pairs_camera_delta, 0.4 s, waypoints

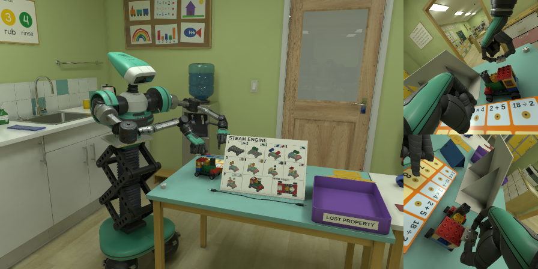R -19 124 1770, -2 97 24, 88 14 -46, 16, tips 18 25 106, 17 67 108, 7 45 62, -10 43 56, -22 41 51. L 110 80 1895, -10 98 -18, -3 18 98, 0, tips 21 -44 80, 17 -47 124, 6 -44 75, -10 -40 66, -22 -38 60. Base. Camera 655, 1 -97 -23

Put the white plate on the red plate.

R: position x=+14 y=+8 z=+29 rotation rx=+0.2 ry=-0.2 rz=-0.1 grip=-16 thumb thumb_x=+0 thumb_y=+5 thumb_z=-2 index index_x=+1 index_y=-7 index_z=-3 middle middle_x=+0 middle_y=+0 middle_z=+0 ring ring_x=+0 ring_y=+0 ring_z=+0 little little_x=+1 little_y=-1 little_z=+1 | L: position x=+0 y=-1 z=+0 rotation rx=+0.3 ry=+0.4 rz=-0.1 thumb thumb_x=+1 thumb_y=+0 thumb_z=+0 index index_x=-1 index_y=-1 index_z=+0 middle middle_x=+0 middle_y=+0 middle_z=+0 ring ring_x=+0 ring_y=+0 ring_z=+0 little little_x=+0 little_y=+0 little_z=+0 | base forward=+0 left=+1 turn_left=+0.0
